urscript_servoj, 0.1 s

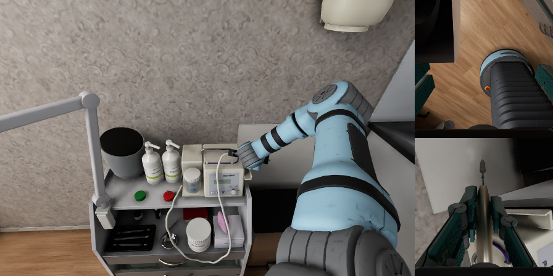R joints -48 109 105 33 -61 -141, 334 -620 918, 23 -71 -67, -30 60 -74, 16. L joints 70 0 45 0 -115 0, 553 212 984, 0 0 -100, 0 -100 0, 120. Torso joints 347. Camera 80 -65 1442, 55 -59 -59, -73 -68 0
servoj([-0.8437, 1.9020, 1.8316, 0.5839, -1.0690, -2.4629]) # right
rq_move(220) # right
servoj([1.2184, 0.0002, 0.7879, 0.0005, -2.0080, -0.0001]) # left
rq_move(0) # left
set_torso([0.347])

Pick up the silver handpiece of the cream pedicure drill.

servoj([-0.8245, 1.8183, 1.9646, 0.4933, -1.1609, -2.2293]) # right
rq_move(255) # right
servoj([1.2160, 0.0007, 0.7935, 0.0005, -2.0101, -0.0007]) # left
